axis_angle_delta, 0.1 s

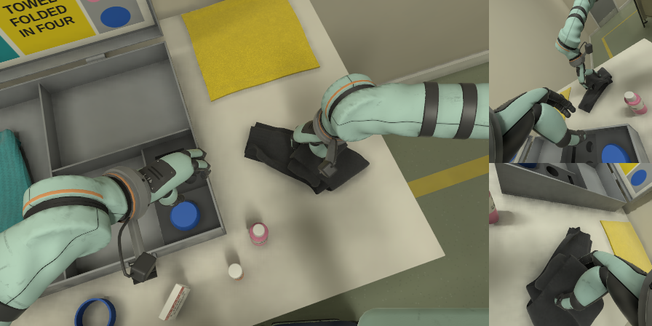R 534 30 31, -26 -27 -93, 64 67 -37, 38, tips 12 14 105, 18 64 105, 3 65 106. L 454 241 163, 11 -10 -99, -73 67 -15, 35, tips 12 -15 104, 18 -63 106, 3 -63 105. Base. Camera 283 148 666, 37 2 -93, -6 -100 -5

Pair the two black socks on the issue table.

right position: 0.3 0.2 0.0; rotation: 0.87 -0.50 0.00 1.4; gripper: 4.4; thumb: 0.1 -0.2 0.0; index: 0.0 0.2 0.0; middle: 0.1 0.2 0.0
left position: 0.0 0.0 0.0; rotation: 0.38 0.20 0.90 0.1
base: 0.0 0.0 0.0
